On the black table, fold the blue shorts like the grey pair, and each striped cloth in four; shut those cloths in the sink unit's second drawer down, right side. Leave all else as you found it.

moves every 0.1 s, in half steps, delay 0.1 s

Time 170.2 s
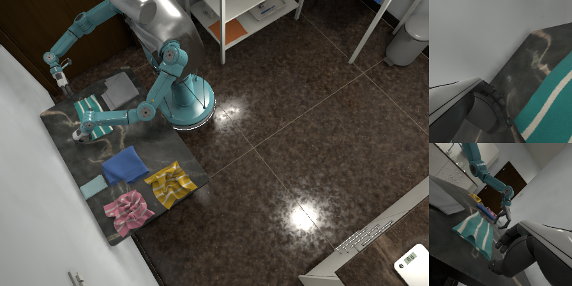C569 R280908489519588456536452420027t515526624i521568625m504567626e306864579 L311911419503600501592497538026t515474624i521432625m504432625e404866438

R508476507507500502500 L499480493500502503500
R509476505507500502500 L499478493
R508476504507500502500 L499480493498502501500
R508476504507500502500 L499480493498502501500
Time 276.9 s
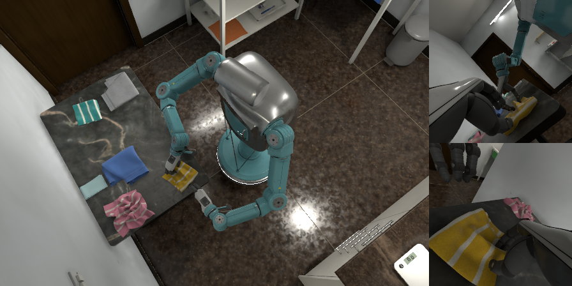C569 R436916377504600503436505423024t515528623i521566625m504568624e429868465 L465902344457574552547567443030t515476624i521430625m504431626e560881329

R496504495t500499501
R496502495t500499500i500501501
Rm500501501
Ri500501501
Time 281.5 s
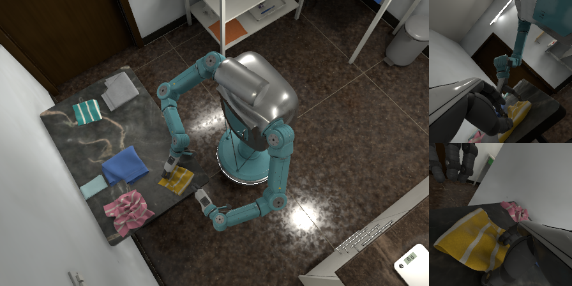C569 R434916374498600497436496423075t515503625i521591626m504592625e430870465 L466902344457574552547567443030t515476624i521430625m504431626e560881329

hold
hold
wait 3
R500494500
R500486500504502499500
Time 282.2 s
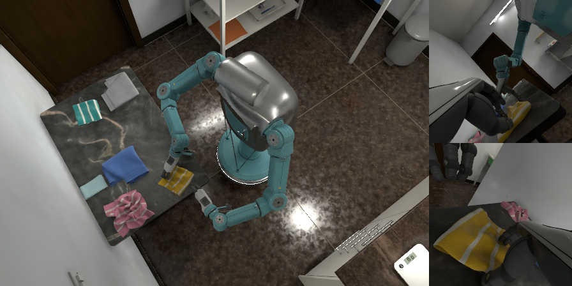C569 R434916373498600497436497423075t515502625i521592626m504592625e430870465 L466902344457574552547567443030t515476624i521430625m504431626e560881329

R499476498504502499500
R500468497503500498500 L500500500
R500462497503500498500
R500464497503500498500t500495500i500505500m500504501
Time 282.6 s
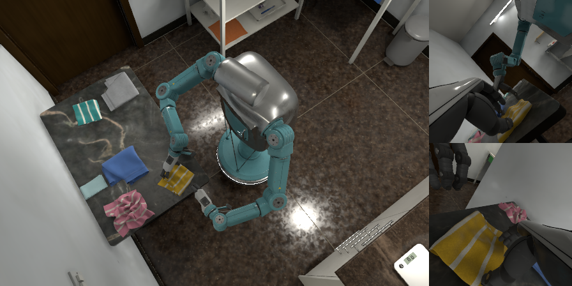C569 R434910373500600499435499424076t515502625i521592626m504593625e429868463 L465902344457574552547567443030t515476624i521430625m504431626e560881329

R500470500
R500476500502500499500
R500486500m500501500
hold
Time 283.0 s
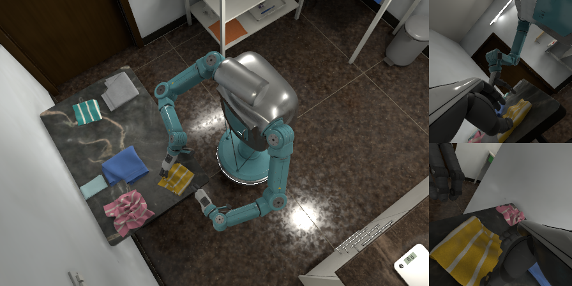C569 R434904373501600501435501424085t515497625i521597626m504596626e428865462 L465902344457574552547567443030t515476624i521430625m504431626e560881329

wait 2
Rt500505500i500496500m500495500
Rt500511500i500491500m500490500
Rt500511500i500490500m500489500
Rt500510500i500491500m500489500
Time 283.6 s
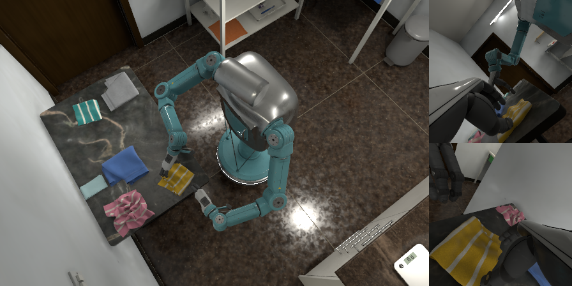C569 R434904373501600501435501424076t515501625i521593626m504592626e428864462 L465902344457574552547567443030t515476624i521430625m504431626e560881329

Rt500510500i500491500m500488500
Rt500510500i500491500m500488500
Rt500510499i500490499m500487499
Rt500509499i500488499m500487499
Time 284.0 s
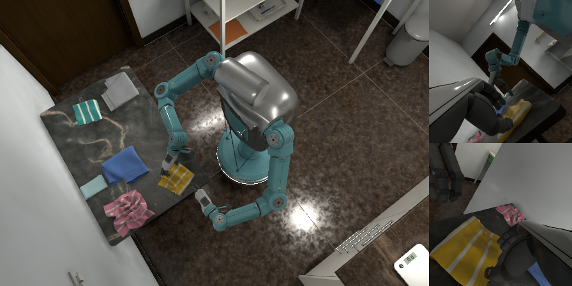C569 R434904373501600501435501424051t515514625i521581626m504578626e428864462 L465902344457574552547567443030t515476624i521430625m504431626e560881329

Rt500510500i500487500m500487500
Rt500509500i500488500m500488500
Rt500509500i500488500m500495500
Rt500510500i500494500m500495500
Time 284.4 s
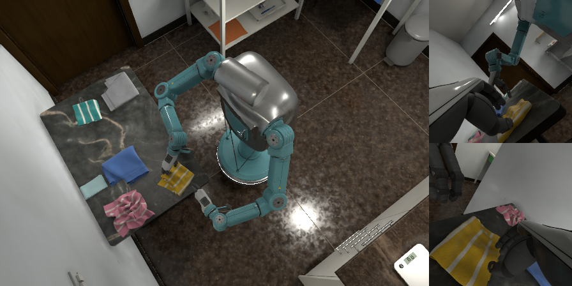C569 R434904373501600501435501424025t515525624i521567626m504562626e428864462 L465902344457574552547567443030t515476624i521430625m504431626e560881329

Rt500509500i500494500
Rt500501499i500498499m500497499
Rt500504498i500493498m500497498
Rt499500500i500499500m500500499
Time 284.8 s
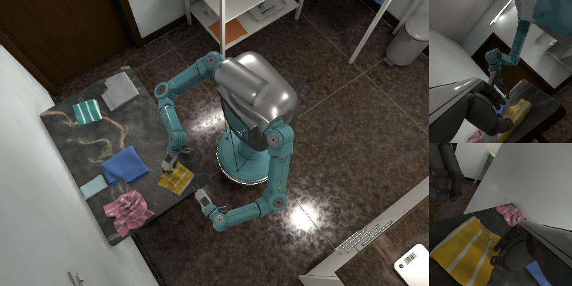C569 R434904373501600501435501424009t515534624i521558625m504557625e428864462 L465902344457574552547567443030t515476624i521430625m504431626e560881329

Rt500503500i500498500m500499500
Rt500506499i500498499m500499500
Rt501508498i500495498m500498500
Rt500499501i500502501m500501501
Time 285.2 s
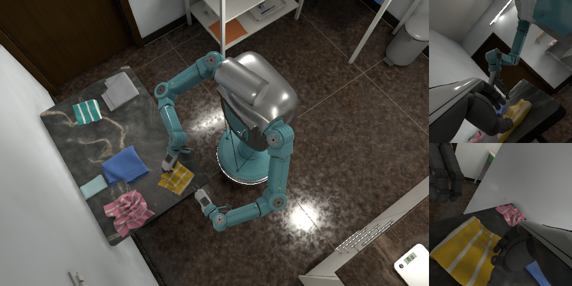C569 R434904373501600501435501424004t515537623i521555625m504556624e428864462 L465902344457574552547567443030t515476624i521430625m504431626e560881329

Rt500497501i500502501m500501501
Rt500501500i500499500m500500499
Rt500498501i500502500m500501500
Ri500502501 B504500500
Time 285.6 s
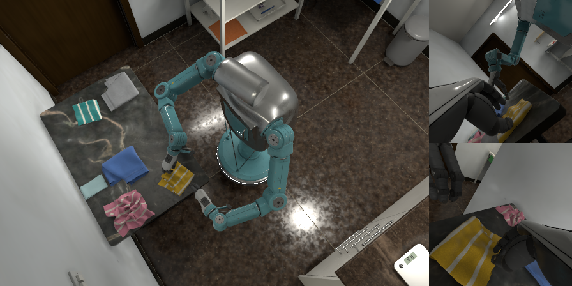C569 R434904373501600501435501424003t515538624i521555625m504556625e428864462 L465902344457574552547567443030t515476624i521430625m504431626e560881329

B517500500
B532500500
B544500500
R496502498 B548500499
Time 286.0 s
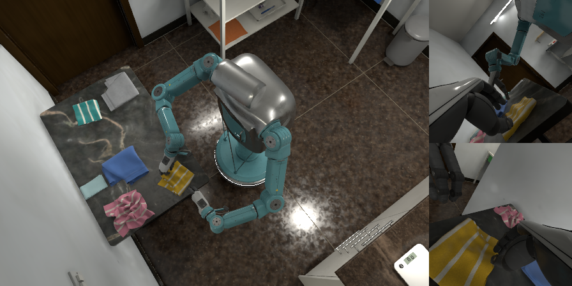C569 R428904369500600501435501424006t515536624i521557626m504557625e422864457 L460902340457574551547567443030t515476624i521430625m504431626e554881325

B543500499
B531500500
B514500500
hold
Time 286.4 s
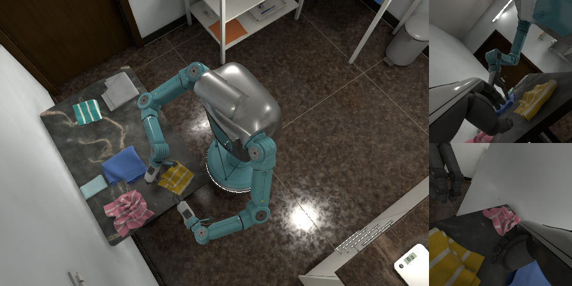C569 R412904358501600501435502424007t515536624i521557626m504557625e407864447 L444903329457574552547567443030t515476624i521430625m504431626e539881314

hold
hold
hold
hold
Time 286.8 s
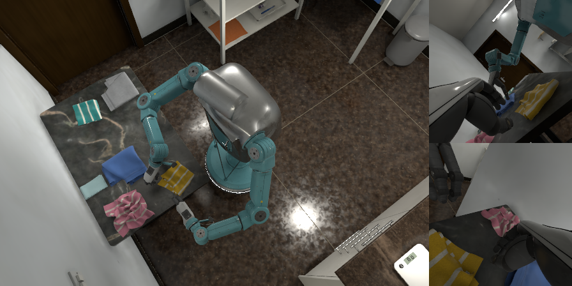C569 R412904358501600501435501424007t515536624i521557626m504557625e407864447 L444902329457574552547567443030t515476624i521430625m504431626e539881314

hold
R493496498500502500500t500496500i500504500m500505500 L496496498498494497500t500503500i500497500m500497500
R485492497t500491500i500510500m500510500 L492492496495488494500
R481488495500504500500t500486500i500515500m500515500 L491488495494484492500
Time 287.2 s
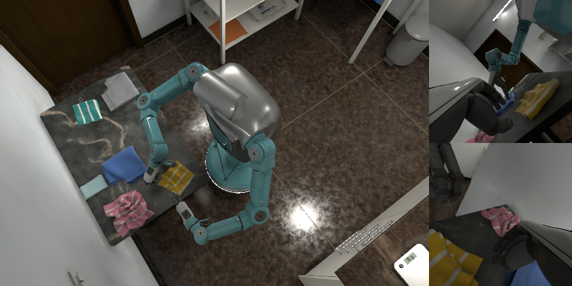C569 R412904358501600501435501424008t515535625i521558626m504558625e407864446 L444902329457575550549566443031t515476624i521430625m504430626e539881313

R481488495t500486500i500514500m500514501 L489488496495482494500
R481488495500504500500 L489488496495482491500
R479488493498504501500m500504500 L486490495495482491500
R478488492498504501500 L485488494493480491500
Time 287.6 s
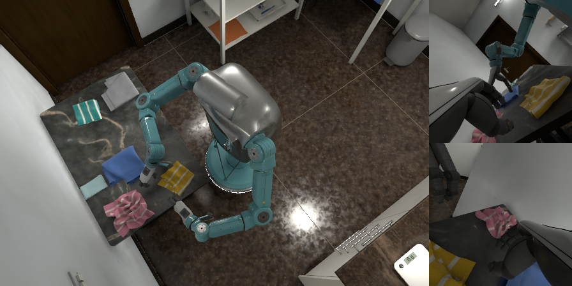C569 R407901357501600501433501426038t515521625i521574626m504574626e406862446 L441900328456580542560561447036t515479624i521427625m504428626e542879312

R477488493500504500500 L485488494491478489500
R475488494500506500500 L482488494491476489500
R474488492498506501500 L481490495491474489500
R473490491498506501500 L478490494490474487500
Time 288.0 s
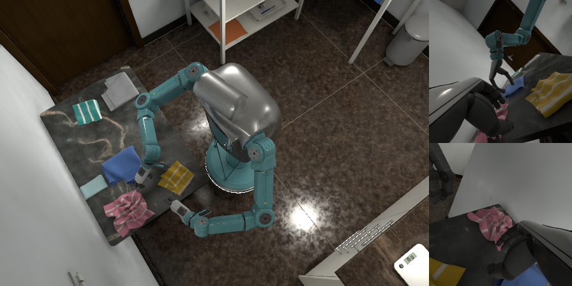C569 R402899355501600501430501429041t515519625i521575626m504575625e406861445 L438898326457585530572552455036t515479624i521427625m504428626e544875309

R473494491500506500500 L477492493492472486500
R474496490500506500500 L475494494493470485500
R473498488500506500500 L474496495496470485500
R471498489498506501500 L471498495498470484500
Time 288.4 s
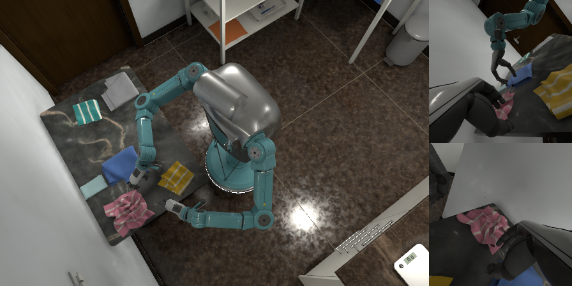C569 R397897353500600500427501432041t515519625i521575626m504575625e406859443 L433896324462591516585542468036t515479624i521427625m504428626e542871306

R471500489498504501500 L471500492499468483500
R473500491500504500500 L469498493499468483500e457500503
R474500490500506500500 L469500493501468484500e454500506
R476502488 L468500492501468484500
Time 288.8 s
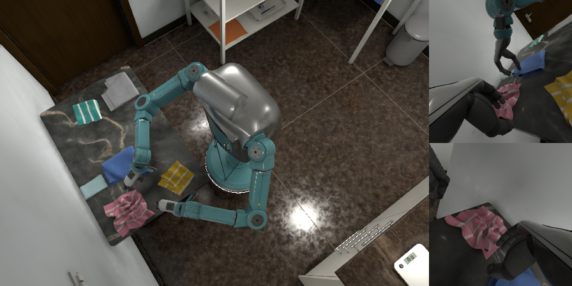C569 R390897351500600500425500434041t515519625i521575626m504575625e406858440 L427896322471595507595530488036t515479624i521427625m504428626e534871306

R477502490498504501500 L469502493501470484500
R480502490498504501500 L471502495501472484500
R480504490501504502500 L472502494502474486500
R483504491501504502500 L472504494500476487500
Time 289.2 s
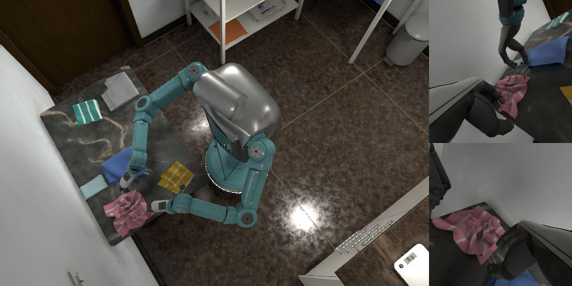C569 R385897349500600499422500437041t515519625i521575626m504575625e407857438 L421897321481598502598519510036t515479624i521427625m504428626e523871309

R484504489500504500500 L475506494500476487500
R484504492 L476504496501478489500
R487504493500504500500 L478506497500480490500
R489504493 L479506496500482490500
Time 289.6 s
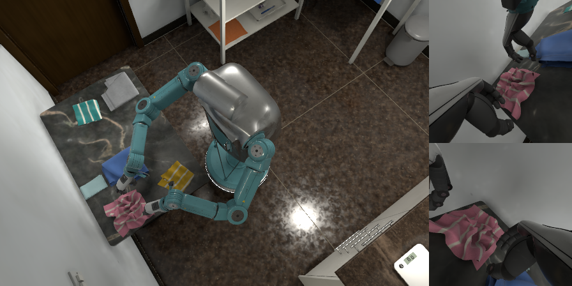C569 R382898347500600500421500439041t515519625i521575626m504575625e408856435 L416898319490600501596509528036t515479624i521427625m504428626e513870312

R489504493498502501500 L479506496500484490500
R488504494498502501500 L480506498501484492500
R491504495500504500500 L483508498499486493500
R495502496500502500500 L490504497499492496500
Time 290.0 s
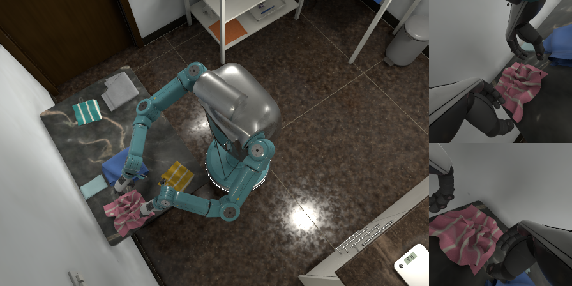C569 R379899345500600500419499441041t515519625i521575626m504575625e409856433 L411899319498600500592502540036t515479624i521427625m504428626e505869316

hold
hold
L500500500500500500500
R500502500 L500502500
R497512502500506500500e500498500 L498512501500498500500
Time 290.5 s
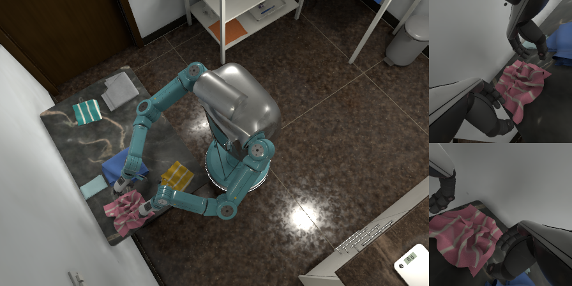C569 R378899345500600500419499442041t515519625i521575626m504575625e410856432 L410900318500600500590500543036t515479624i521427625m504428626e503868317

R495524504500510500500 L497524502
R495532504500514500500 L495534504500496500500
R495540504500518500500 L495540504500494500500
R497544502500514500500 L498542501
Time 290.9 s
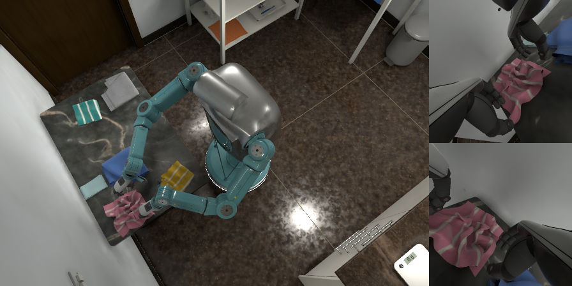C569 R378904345500600500415499447041t515519625i521575626m504575625e410857432 L410904319500600500589500545036t515479624i521427625m504428626e502870318

R500542500498508501500 L500542500
R501538502 L500536500
R500530500 L500530500
R502516499
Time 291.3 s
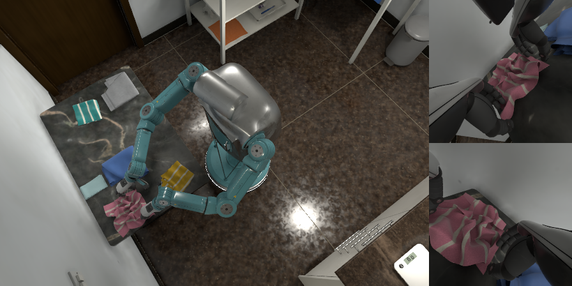C569 R377913346499600499412499453041t515519625i521575626m504575625e413861430 L409913319500600500589500546036t515479624i521427625m504428626e503873321

L500504500
hold
hold
R500502500 L500502500
R500506500 L500506500
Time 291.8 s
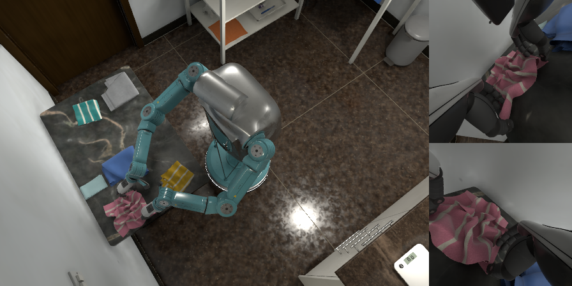C569 R377915346499600499412499453041t515519625i521575626m504575625e414862430 L409915319500600500589500546036t515479624i521427625m504428626e503874321

R500508500 L500510500
R500508500 L500512500
R500508500 L500512500
R500508500 L501514502
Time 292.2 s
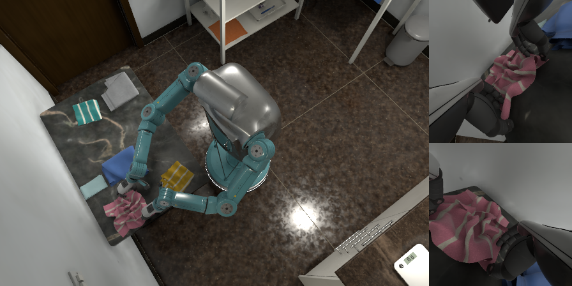C569 R377916346499600499412499453041t515519624i521575626m504575625e414862430 L409916319500600500589500546036t515479624i521428625m504428625e503875321

R500510500 L501516502
R498512501 Lm500499500
Lm501498500
hold
hold
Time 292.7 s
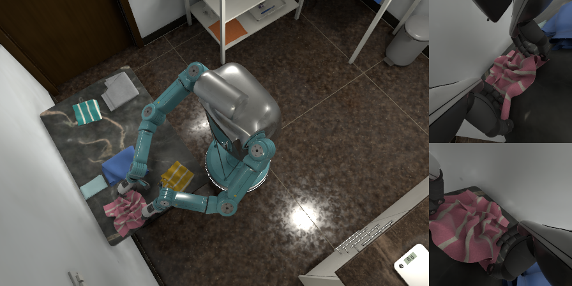C569 R378916346499600499412499453041t515519624i521575626m504575625e414863430 L409917319499600500589501546036t515479624i521428625m504428625e504875322

Rt501499500 Lt500500501
Ri501500499 Lm500499501
hold
Lm499499501
Rt501504500i500497500m500495500 Lt500494500i500504500m499504500
L502514499m500505500
R498512501t500504500m500495500 Li500505500m500505500
R497512500t500504500i499497500m500495500 Lt501493499i500505500m500505500
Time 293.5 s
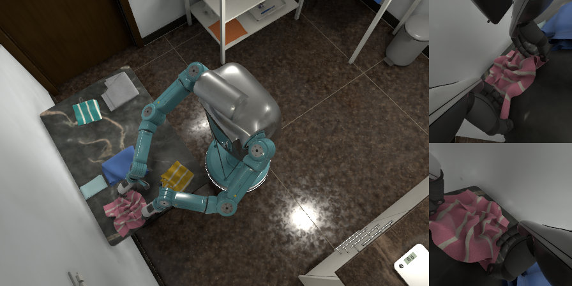C569 R378916346499600499412499453038t515520624i522573625m504571625e414863430 L409916319499600500589500546032t514477625i521430625m504430625e503875322

Rt500504500i500497500m500495500 Lt501492499i500505500m500505500
Rm500495500 Li500505500m500505500
Rt501505500i500497500m500495500 Lt500495500i500505500m500504500
Ri500497501m500495500 Lt500496500i500505500m500504500
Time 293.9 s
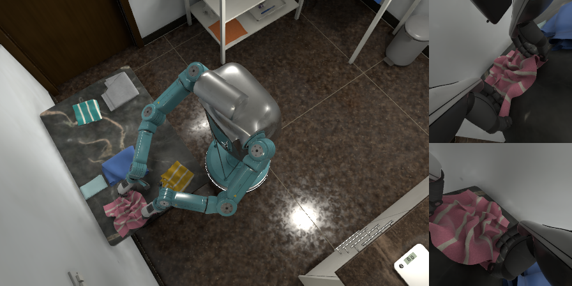C569 R378916345500600499412499453032t514521624i521570625m504566625e414862429 L409917319499600500589501546021t515471624i521436625m504436625e503875322

Rt501505500m500495500 Lt500496500i500505500m500504500
R498514501t501505500i500496500m500495500 L503516500t500495500i500505500m500504500
Rt500505500i500494500m500495500 Lt500495500i500505500m500504500
Rt500505500i500494500m500495500 Lt500494500i500505500m500504500
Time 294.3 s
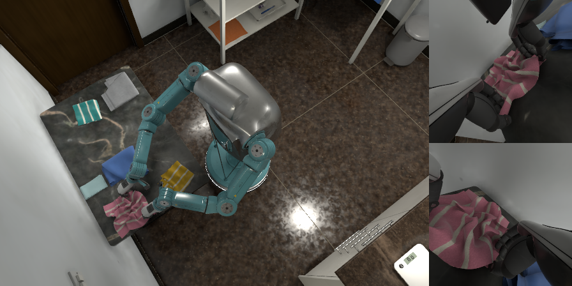C569 R377916345499600499412498453024t515525624i521567626m504560625e414863429 L409916319499600500589501546013t515469625i521441625m504441625e503875322

Rt501505500i500495500m500495500 Lt501493499i500505500m500504500
R497514502t501505500i500494500m500495500 Lt501492499i500505500m500505500
Rt500505500i500494500m500495500 Lt501491499i500506500m500505500
Rt500505500i500494500m500494500 L502516496i500506499m500505500
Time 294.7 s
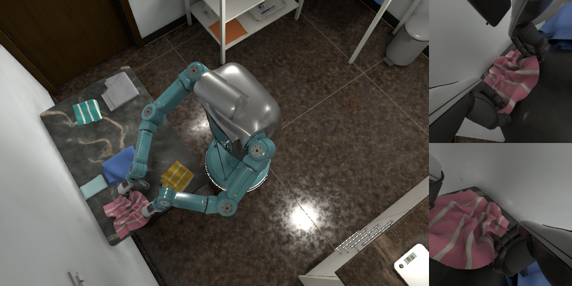C569 R378916345499600498412498453013t515529624i521560626m504554626e414863430 L409916320499600500589500546005t515466625i521446626m504446625e503875322

Rt500505500i500494500m500494500 Lt500496499i500501499m500505500
Rt500505500i500494500 L502516496t500494499i500502499m500503500
Rt500505500i500494499 Lt501490497i499505498m500501499
Rt500506499i500492498 L502514499t501485496i499508498m500502498
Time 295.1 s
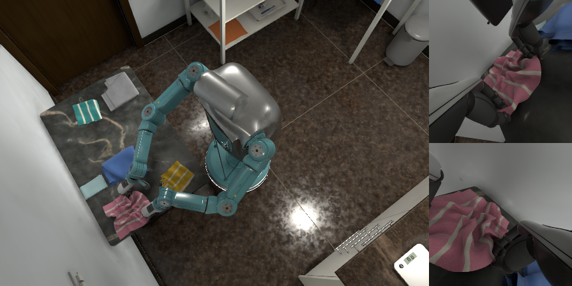C569 R377916345499600498412498453002t515534625i521555626m504547626e414863430 L409916319499600500589501546002t515466626i521448626m504450626e503875322

Rt501507500i500497499 Lt501484495i499509497
Rt501504499i499496499m500499499
Rt502508498i499494498m500498499
Rt502512496i498490497m500496498 L500516497
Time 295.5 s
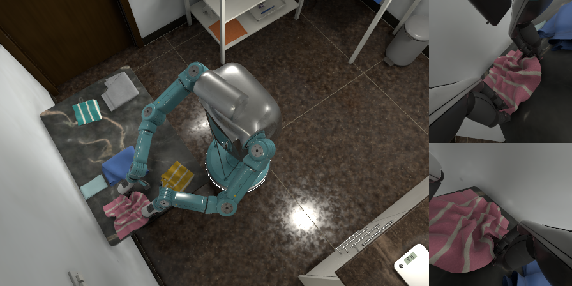C569 R378916345499600498412498453000t514536625i522552626m504547626e414863430 L409916319499600500589500546000t515465626i521450626m504449625e503875322

hold
hold
L503514498
hold
hold
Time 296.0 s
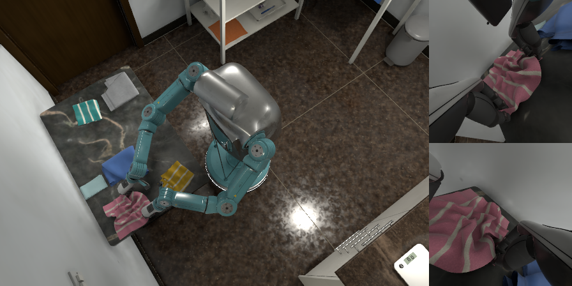C569 R378916345499600498412498453000t514537625i520550625m504545625e414863430 L409916319499600500589501546000t515465625i521450626m504449625e503875322

L500516497
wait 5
L502514499
hold
hold
hold
L500516497
hold
hold
hold
hold
R497502502503500500500 L503502498
R497488502504500499500 L500488497
R497472502 L498472497499498498500
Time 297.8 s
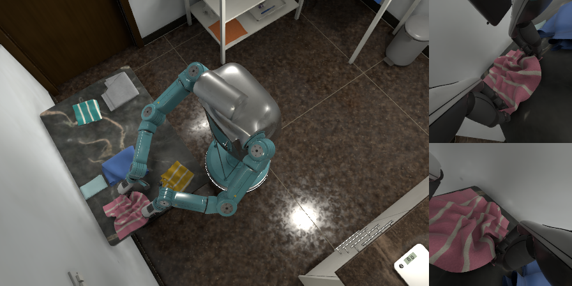C569 R377916346499600500412499453000t514537625i520550625m504545625e414862430 L409916319500600500589500546000t515464625i521450626m504449625e503875322

R498458501502498499500 L499458498
R498454504502496499500 L497452500
R495450506502494499500 L496450498
R494448512502492499500 L493448498
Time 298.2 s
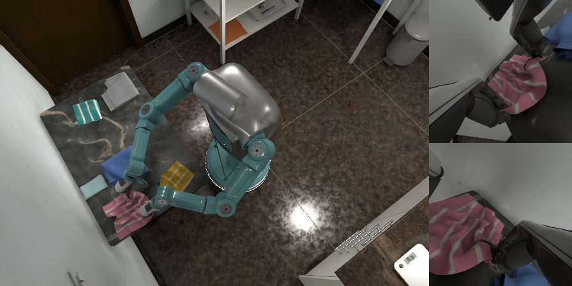C569 R377907346500600501413500451000t514537625i520550625m504544625e412859430 L409907319501600500588500547000t515464625i521450626m504449625e502872320

R494450515500492500500 L492448496
R494454515500494500500 L490454497
R494460515500494500500 L490460497
R494466515 L492466496
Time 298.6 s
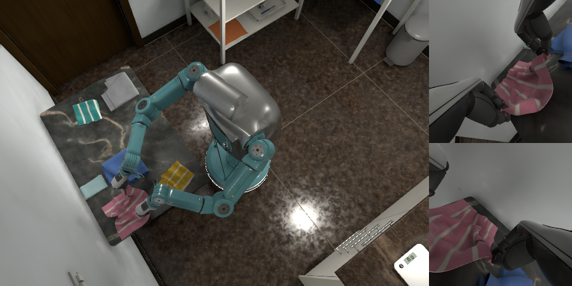C569 R376896349500600501415500447000t514537625i520550625m504544625e408856434 L407896318501600500588500547000t515464625i521450626m504449625e499867319

R495472514500496500500 L493474498
R496484508e490488510 L496486498
hold
R500502500
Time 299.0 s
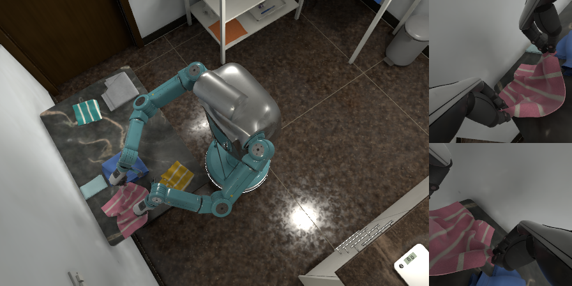C569 R375891352500600501417500445000t514537625i520550625m504544625e406853437 L406891318501600500588500547000t515464625i521450626m504449625e496864319

hold
L500500500
hold
R500498500 L499498498
R496484501500498500500 L498484494
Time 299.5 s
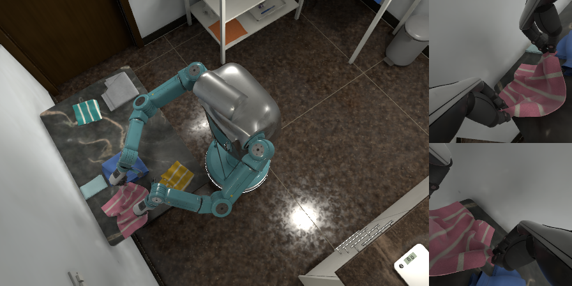C569 R375891352500600501417500445000t514537625i520550625m504544625e406853437 L406891318501600500588500547000t515464625i521450626m504449625e496864319

R491468502498496501500 L497470492500500503500
R490460503 L495460491
R491456505498496501500 L494456489500500503500
R490450503497496502500 L493450488498502504500e493468491
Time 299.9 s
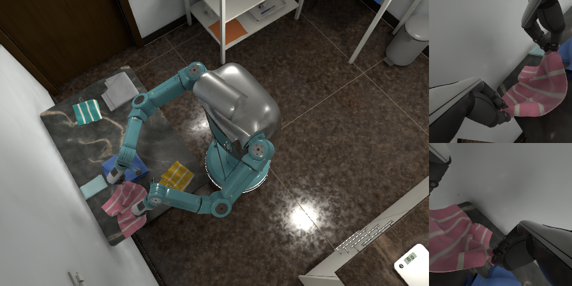C569 R373886352499600500418500443000t514537625i520550625m504544625e405850438 L405886316499600499588501547000t515464625i521450626m504449625e495861319

R491446505497496502500 L495446486
R494440505497494502500 L497438487498500504500
R494436505497494502500 L497434490498500504500
R495432506497496502500 L498430491498500504500
